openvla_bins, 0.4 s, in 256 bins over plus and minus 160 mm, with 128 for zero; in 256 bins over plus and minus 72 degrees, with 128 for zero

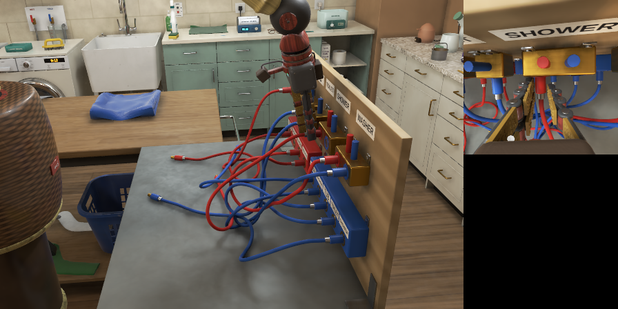R 184 -60 1016, 24 80 55, 8 55 -83, 21. Base. Camera 664, -4 -90 -44

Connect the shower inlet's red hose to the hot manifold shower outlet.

127 127 128 128 128 128 60 128 128 128
